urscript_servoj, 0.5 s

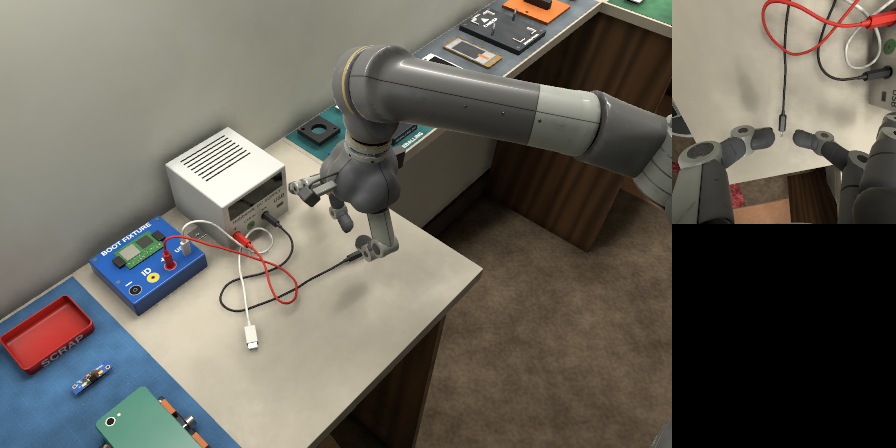R joints 60 94 102 100 129 -121 -83, 626 -97 53, 6 4 -100, 96 -29 5, 21, tips 0 -23 158, 30 125 157, 0 21 160, -30 125 157. Torso joints 678. Camera 251 394 754, 43 -52 -74, -77 -64 0
servoj([1.0540, 1.6327, 1.7743, 1.7407, 2.2597, -2.1173, -1.4465])
rq_move(220)
set_thumb([0.000, -0.023, 0.158])
set_index([0.030, 0.125, 0.157])
set_middle([0.000, 0.021, 0.160])
set_ring([-0.030, 0.125, 0.157])
set_torso([0.678])

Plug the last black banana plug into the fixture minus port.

servoj([1.0578, 1.7088, 1.7551, 1.7521, 2.1698, -2.0956, -1.4570])
set_middle([0.000, 0.020, 0.161])
set_torso([0.674])
